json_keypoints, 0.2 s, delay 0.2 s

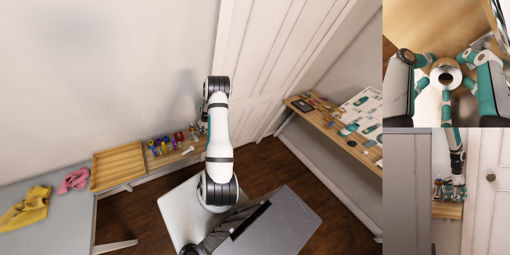R 519 -293 24, 0 1 -100, 98 -19 0, 68, tips 0 -42 147, 40 -13 147, 25 34 146, -25 34 147, -40 -13 146. Camera 8 145 900, 53 -33 -78, -53 -85 0
{"arm": {"points": [518.8, -293.7, 143.7, 475.5, -284.4, 23.8, 562.1, -301.0, 23.6], "thumb": [0.0, -42.0, 146.6], "index": [40.3, -12.8, 146.8], "middle": [24.9, 34.1, 146.3], "ring": [-24.5, 34.2, 146.6], "little": [-39.5, -12.9, 146.1]}}

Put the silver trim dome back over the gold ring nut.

{"arm": {"points": [518.7, -293.2, 141.2, 477.3, -284.3, 21.2, 560.3, -300.1, 21.1], "thumb": [0.0, -39.0, 146.6], "index": [36.3, -11.8, 146.8], "middle": [22.9, 32.1, 146.3], "ring": [-22.5, 31.2, 146.6], "little": [-37.5, -11.9, 146.1]}}
